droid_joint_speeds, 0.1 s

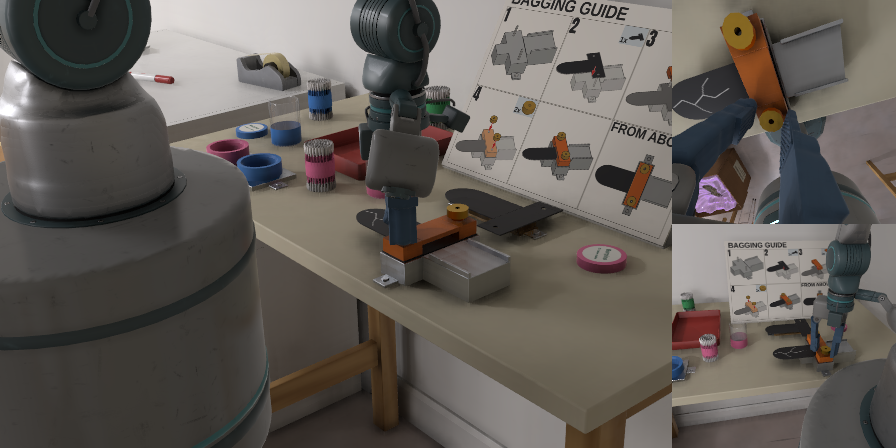R joints 14 36 138 -3 6 -149, 374 -85 66, 0 0 -100, -68 -74 0, 35. Torso joints 255. Camera -359 -749 514, 63 67 -40, 71 -70 -6

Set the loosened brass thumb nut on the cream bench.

[-0.06, -0.03, 0.04, 0.07, 0.02, 2.11, 0.61, 0.000]
